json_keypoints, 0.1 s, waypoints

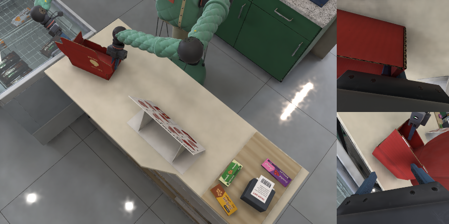R 684 -422 107, -7 73 -68, 41 64 65, 95. L 655 -133 31, 53 5 -85, -10 100 0, 9. Base. Camera 1377 580 1499, -39 -18 -90, -51 86 5
{"right": {"points": [692.0, -509.8, 188.8, 660.4, -458.6, 70.2, 707.1, -385.2, 144.7]}, "left": {"points": [591.6, -139.0, 133.0, 653.7, -118.2, 31.4, 656.5, -146.9, 31.3]}, "base": [0.0, 0.0, 0.000]}

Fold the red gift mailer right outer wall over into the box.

{"right": {"points": [686.3, -487.5, 194.7, 656.1, -445.0, 72.1, 700.8, -365.3, 143.5]}, "left": {"points": [591.9, -137.0, 133.4, 654.3, -122.3, 31.5, 656.2, -142.5, 31.7]}, "base": [0.0, 0.0, 0.001]}
